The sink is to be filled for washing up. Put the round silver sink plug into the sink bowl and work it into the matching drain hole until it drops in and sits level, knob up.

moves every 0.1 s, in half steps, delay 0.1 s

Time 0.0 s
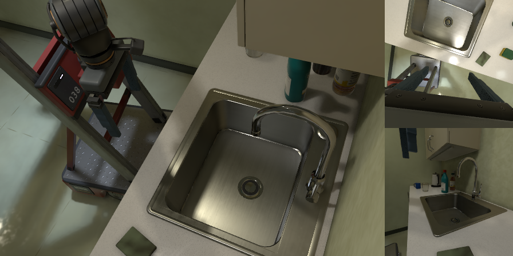C554 R443660377500600500475500403128e397597471

hold
R506502501500500498500
R517508503499500496492
R535518507499500494500
R556526511496500490483
R575536515496498486500
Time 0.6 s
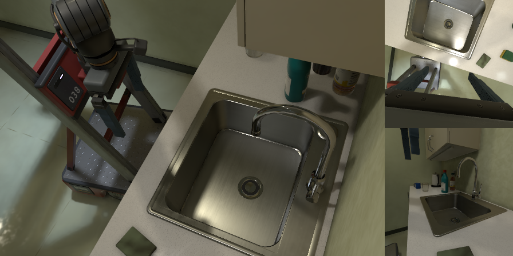C554 R448663378503600500474500403120e397597472

R592544518495498483490
R602550518495498481500
R606550520495500481491
R606550520497500480500
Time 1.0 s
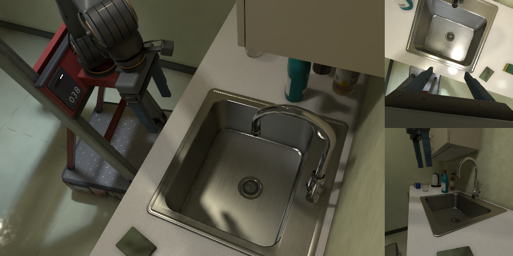C554 R467672382514599496476500403093e399597472

R606550520497498478491
R606550520495498479500
R608550519495498479491
R608550519495498481500
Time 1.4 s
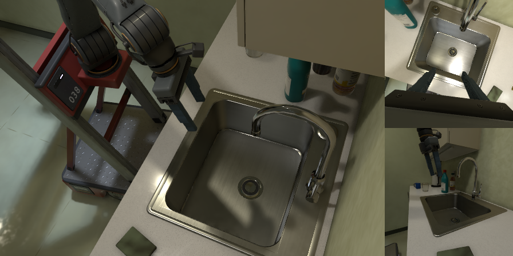C554 R489683386527596493476500403075e404598471

R606548518495500481492
R608548517495500481500
R608546515497498480493
R609546513497498480500
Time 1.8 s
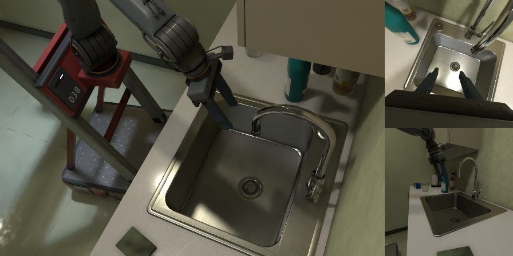C554 R511693390540591491477500403060e411600467

R609544511495500483494
R611542511495500483500
R611542511496498485495
R611540509496498485500
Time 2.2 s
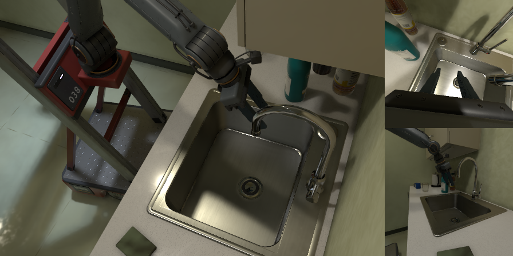C554 R531701392549587489477500403053e420604463

R612538507498500486496
R609536501498500488500
R611534499498498490500
R603528496497498492500
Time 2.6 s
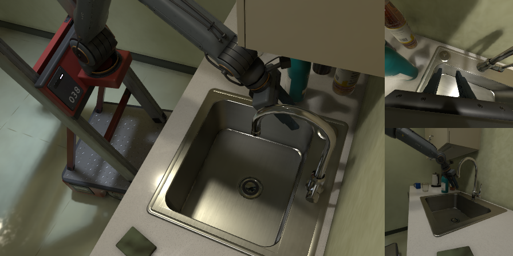C554 R553709394556582488478500403044e433611458

R588522492
R566514494
R545508493
R526502496
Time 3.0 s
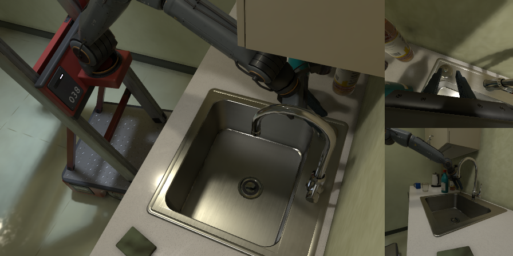C554 R573714393558580487479500402044e447622453

R510502498
hold
hold
R500500500500500498496
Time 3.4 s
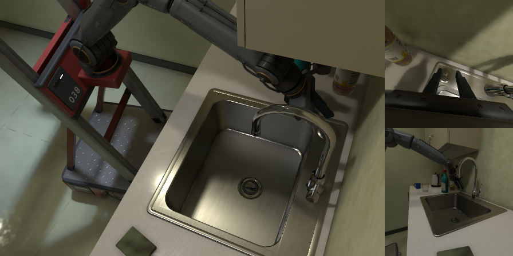C554 R575714392558580487479500402044e448622453

R503506504
R507512505500502500490
R511526508
R516538510502500500488
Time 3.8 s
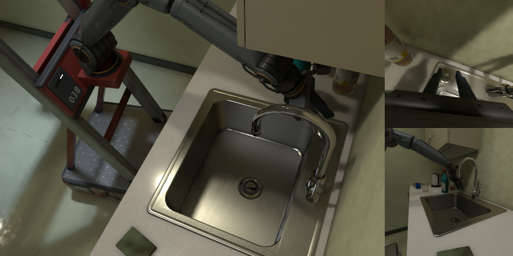C554 R576716393559580486478500402039e449623453

R517542505
R514534502
R510524500
R506516499
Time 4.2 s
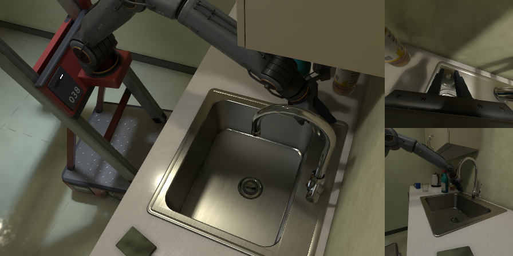C554 R579724394559580487478501402032e453627452

R504508499
hold
hold
R500502500500500500468
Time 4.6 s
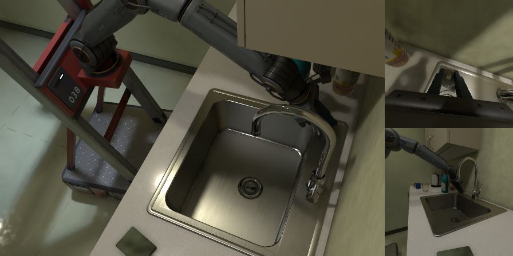C554 R580725394559580487478500402032e454627452

hold
hold
hold
hold
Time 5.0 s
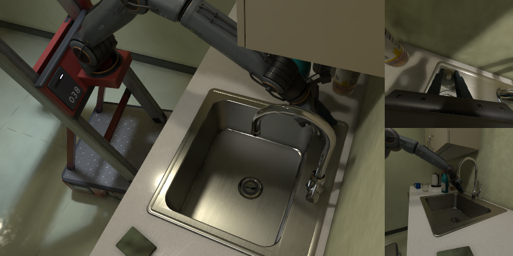C554 R580725394559580487478500402018e453627452

hold
R498498500
R492492499
R479478497500504500500
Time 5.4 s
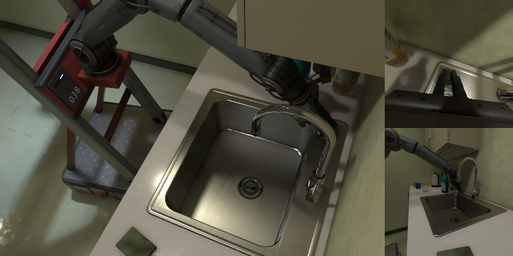C554 R579725394559580487478500402017e453627452

R463466496500508500500
R446462490500514500500
R431472485500524500500
R424482482500532500500
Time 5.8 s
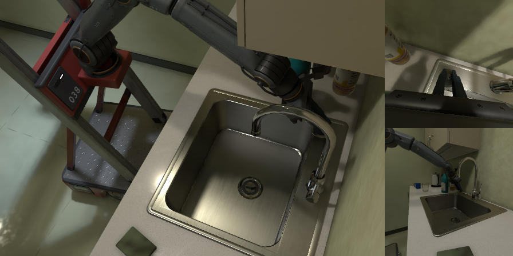C554 R571719393558579483471501404017e445619455

R426494481500534502500
R428504477500536502500
R429512475498536502500
R431520470498536500500
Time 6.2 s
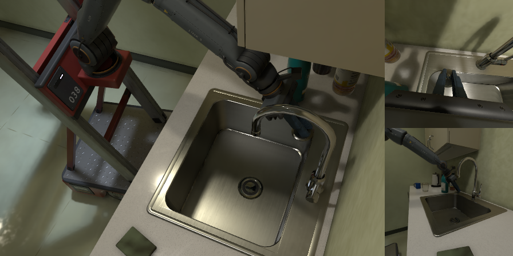C554 R555718388552580469448501415017e437613459

R430528466500536500500
R429534463500536500500
R429538459500538502500
R428544457500538502500
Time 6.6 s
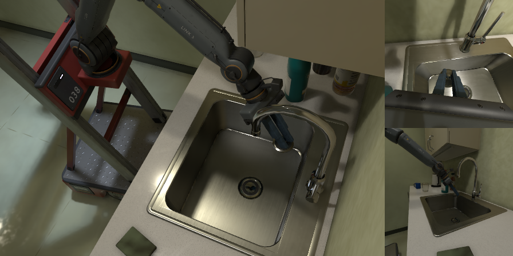C554 R541724381543579457429500430017e435611459

R426552455500538500500
R428558457500534500500
R433566458500532500500
R444566464498526500500
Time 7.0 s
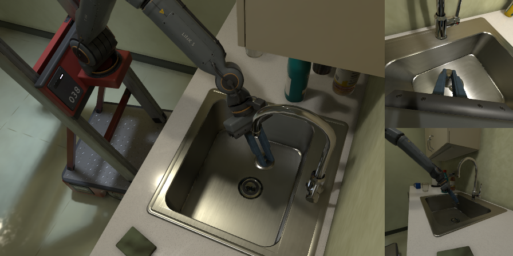C554 R526735372530580448413500450017e437614455

R459562474498518500500
R473550486500510500500
R487536492
R493520497
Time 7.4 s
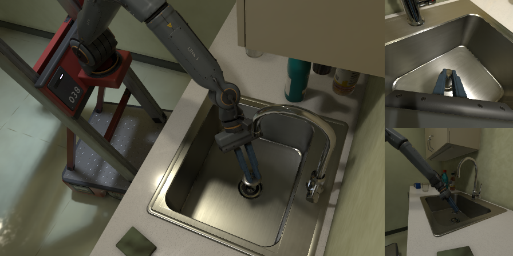C554 R518747368524580445408500460017e440618451

hold
R500500500
hold
hold
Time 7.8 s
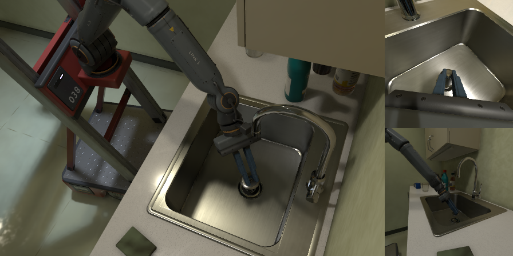C554 R518749367524580445408500460017e440618451

R502508502
R502520502
R502538502
R503550504
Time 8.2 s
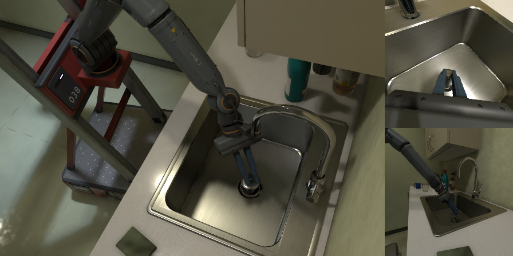C554 R518752367524580445408500460017e442620450

R503550504
R500540502
R500530500
R500524500
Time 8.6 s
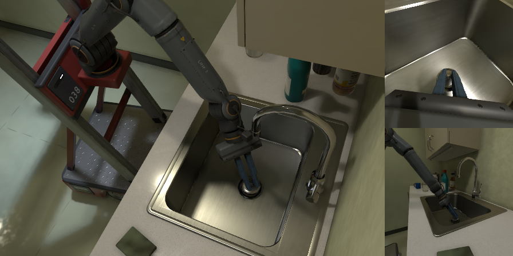C554 R518762368524580445408500460017e447624447

R500518500
R500518500
R498524500
R498532500
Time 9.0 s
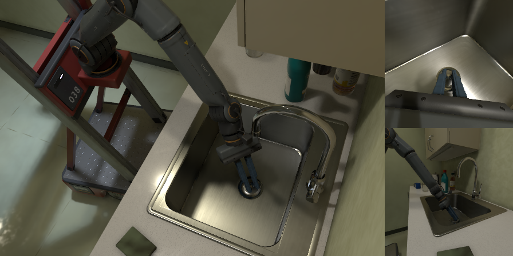C554 R518764368524580444408500460017e448625446

R498540500
R498544500
R498546500
hold
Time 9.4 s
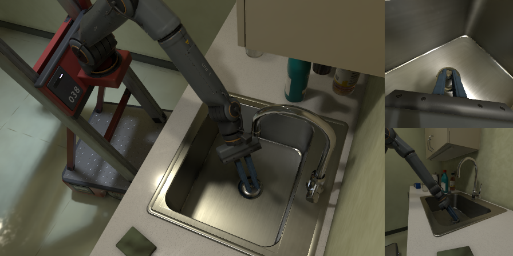C554 R518764368525578443408500461017e448626446

hold
R500526500
R500510500505500503512
R500506500
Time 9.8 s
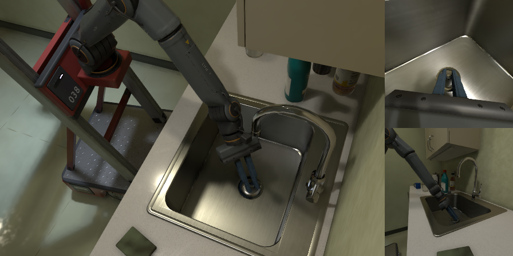C554 R518764368525579443408500461017e448626447

hold
R498506498
R498504500502500500505
R498496500
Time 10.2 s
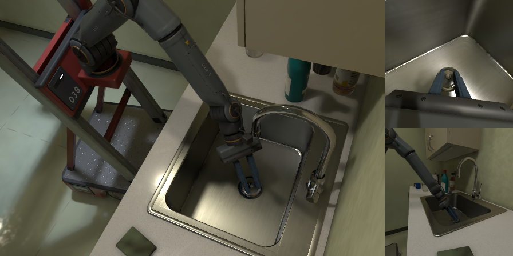C554 R518764368524579444408500461033e448625446

R498484502500500502509
R499462504
R497444509
R494426513
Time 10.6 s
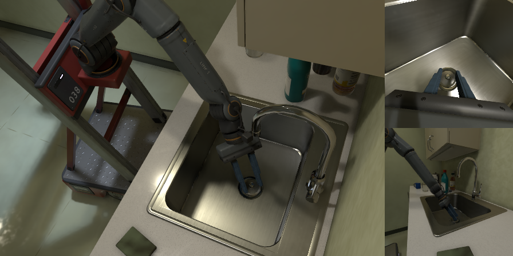C554 R518759368523580444408499461042e444622449

R494418515
R494420515
R496434513502500500503
R497454509
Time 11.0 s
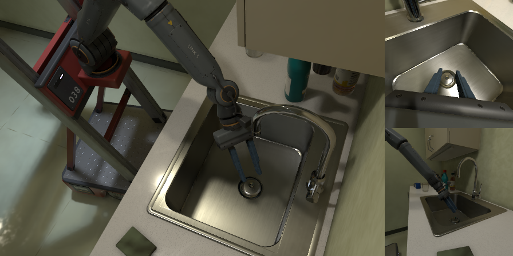C554 R517743371524580444408500461042e436613456

R497472505500500500500
R498488502
hold
hold
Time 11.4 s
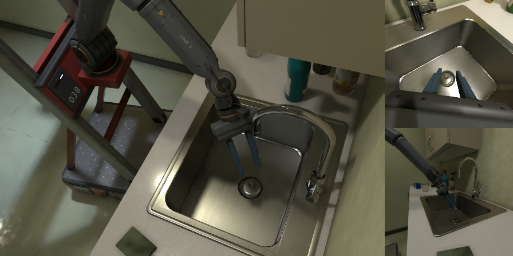C554 R516738372524580445408500460045e434612457

hold
hold
hold
R500508500500500500497
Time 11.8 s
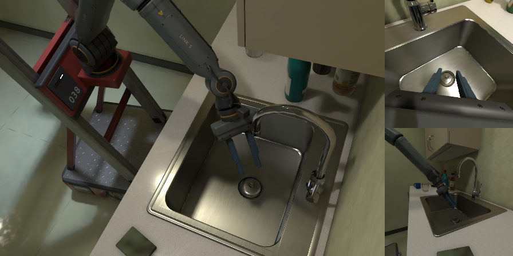C554 R516738372524580445408500460045e434612457

R502522498
R502544498
R504560497
R503574495
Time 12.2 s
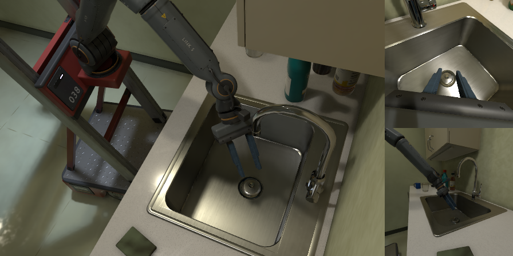C554 R517744372523580445408500461043e438615454

R505578493500498500491
R505568491
R506552489
R504534489
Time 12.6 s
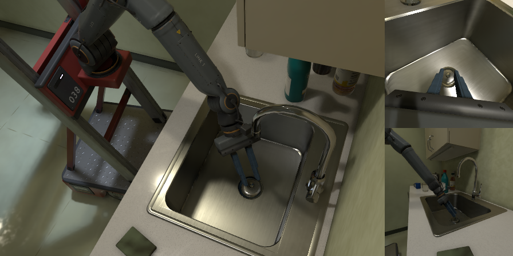C554 R518757371524580445408499460033e444621450

R503524491
hold
hold
R500498500
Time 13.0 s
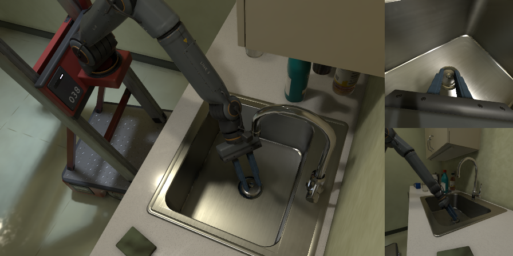C554 R518763369524580445408500460033e447624447

hold
R500500500500500500467
hold
hold
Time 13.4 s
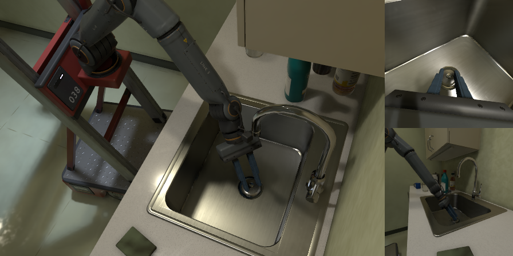C554 R518763369524580445408500460033e447624447

hold
hold
hold
hold
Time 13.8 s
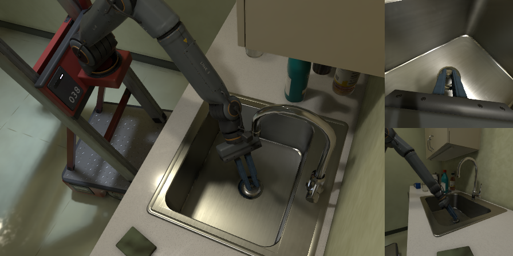C554 R518763369524580445408500460017e447624447

R500496500
R498492498
R496490499
R496494499
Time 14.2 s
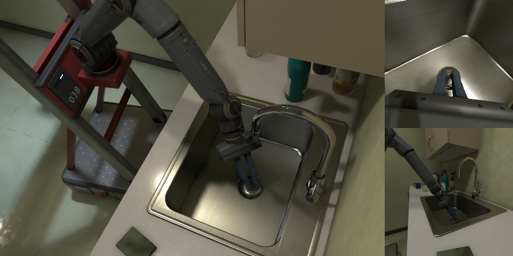C554 R518762369524580445408500460017e446624448

R498504498
R498512498
R498518500
R500520500
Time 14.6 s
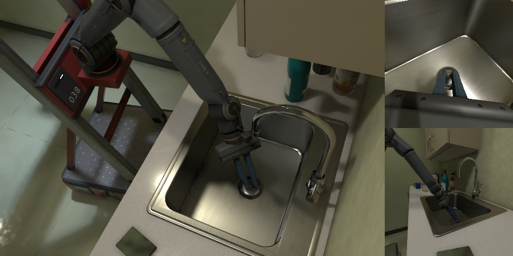C554 R518763369524580445408500460017e447624447

R500528502
R500538502
R500542502
R498542502
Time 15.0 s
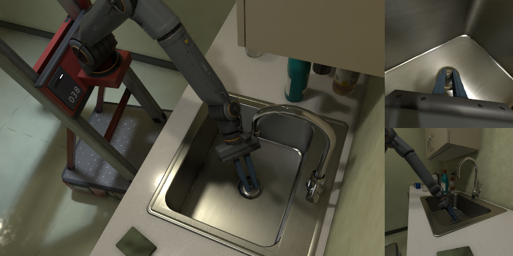C554 R518764368524579443408500460018e448625447

R498544502
hold
hold
R498522502
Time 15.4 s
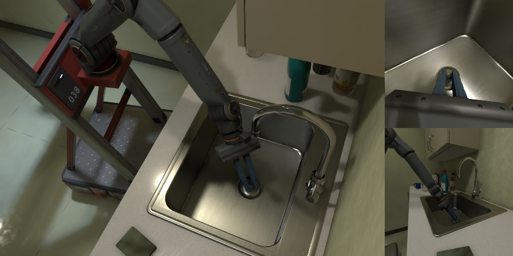C554 R518764368525578443408500460017e448625447

R498504502507500503512
R498500502
hold
hold
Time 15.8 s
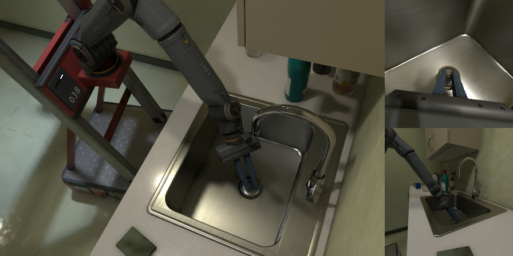C554 R518764369524580444408500460017e447625447

R500500502
hold
R500498500500500500505
R498490500
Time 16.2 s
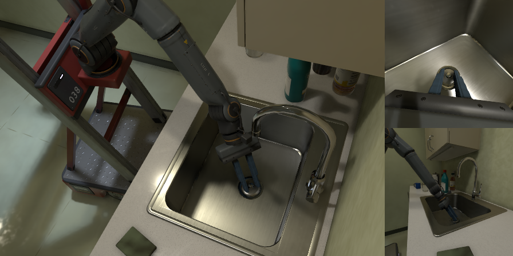C554 R518764369524580445408500460034e447625447

R498476502500500500509
R497456507
R495436509
R494416513
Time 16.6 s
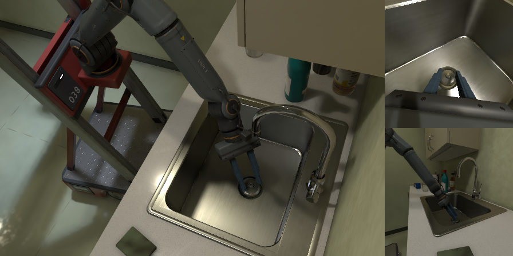C554 R517757370524580445408500460043e443620450

R494406515
R494410515
R494426513
R496448511
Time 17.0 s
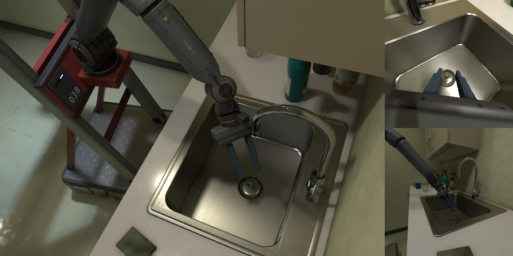C554 R516739372524580445408500460043e434611458

R497468507
R500486502
R500494500
R500500500
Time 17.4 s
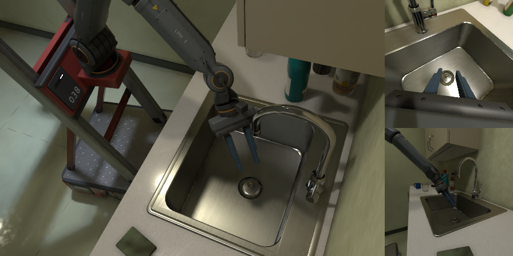C554 R515733374524580445408500460043e431610459

hold
hold
hold
hold
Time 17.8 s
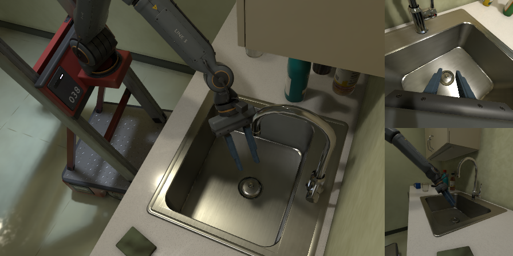C554 R515733374524580445408500460043e431610459

hold
hold
hold
hold
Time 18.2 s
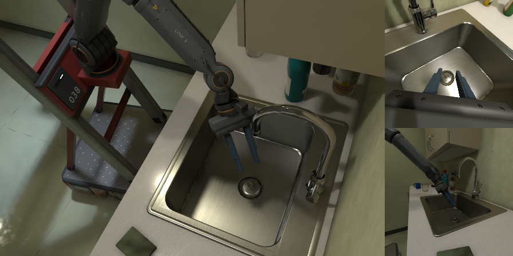C554 R515733374524580445408500460043e431610459

hold
hold
hold
hold
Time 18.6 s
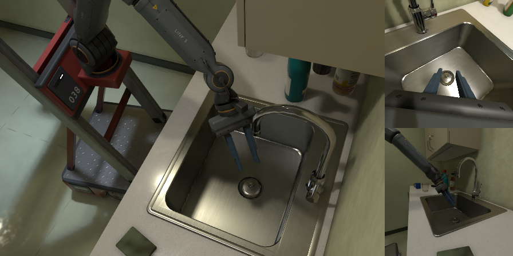C554 R515733374524580445408500460043e431610459

hold
hold
hold
hold
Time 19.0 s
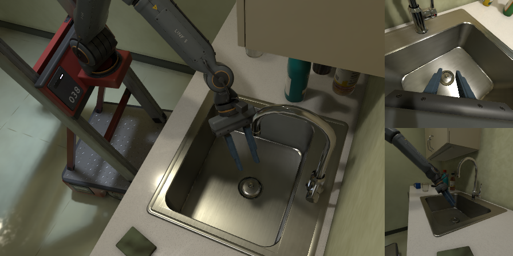C554 R515733374524580445408500460043e431610459

done
